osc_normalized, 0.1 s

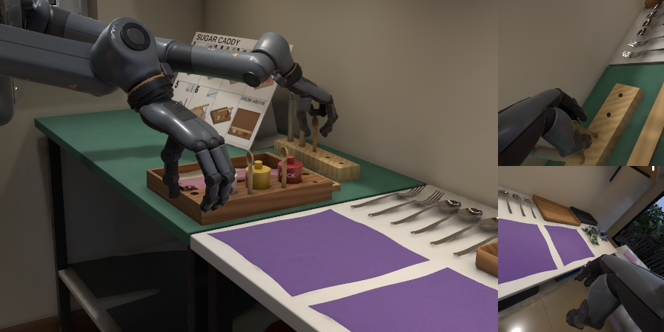R 412 -489 956, 0 -1 -100, 76 -65 0, 55, tips 16 11 124, 27 82 125, 6 83 125, -16 83 121. L 780 114 887, 7 12 -99, -100 6 -6, 24, tips 17 -27 123, 25 -67 124, 6 -67 124, -13 -40 66. Base. Camera 294 -1378 1264, 20 94 -29, 98 -21 2

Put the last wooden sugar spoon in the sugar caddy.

[0.000, 0.000, 0.000, 0.000, 0.000, 0.000, -0.16, 0.000, 0.000, 0.000, 0.000, 0.000, 0.000, 0.000, 0.000, 0.000, 0.000, 0.000, 0.000, 0.000, 0.000, 0.000, 0.000, 0.000, 0.000, 0.54, 0.000, -0.016, 0.000, 0.001, 0.015, 0.001, 0.000, 0.007, -0.001, 0.000, 0.000, 0.000, 0.000, 0.000, 0.000]
